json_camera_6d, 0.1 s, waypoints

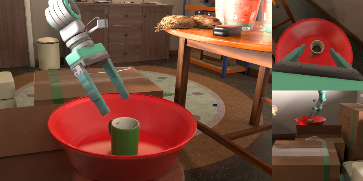R -57 32 754, 51 86 6, -38 28 -88, 114. Camera 880, 4 -95 -32
{"arm": {"position": [-0.057, 0.032, 0.754], "rotation": [0.774, -0.424, -0.471, -0.380, 0.283, -0.880], "gripper": 0.114}}

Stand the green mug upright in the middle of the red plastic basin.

{"arm": {"position": [-0.069, -0.029, 0.740], "rotation": [0.778, -0.416, -0.471, -0.381, 0.283, -0.880], "gripper": 0.114}}
